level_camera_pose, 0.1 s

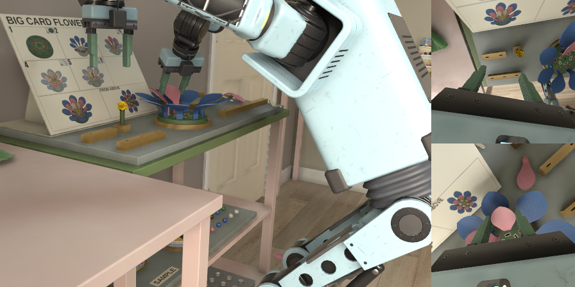R -113 183 1307, -26 87 41, 85 1 53, 50. L -232 94 1063, 1 100 0, 76 0 65, 71. Base. Camera 1085, 1 25 97, 100 -5 0
R472546577474587541585501553050 L442523516501600500576500565071 B500500500

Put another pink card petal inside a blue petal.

R472546576474587541585501553060
